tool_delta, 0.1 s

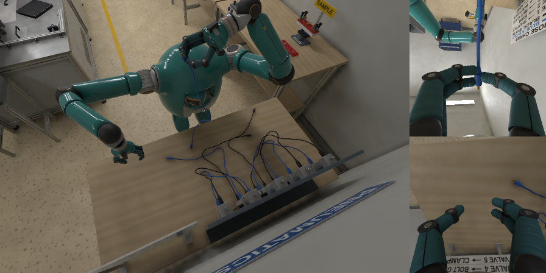R -317 798 305, 0 100 -1, 92 0 40, 50, tips 0 -34 146, 12 33 147, -12 33 147. L -54 387 463, -80 37 -47, 50 -1 -86, 6, tips 0 13 129, 12 -9 131, -12 -10 131. Base. Camera 974, 2 88 47, 100 -2 0

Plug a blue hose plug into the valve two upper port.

R500500500500500500501t500500500i500500500m500500500 L528515487495500498494t500487491i500511493m500513493 B500500500
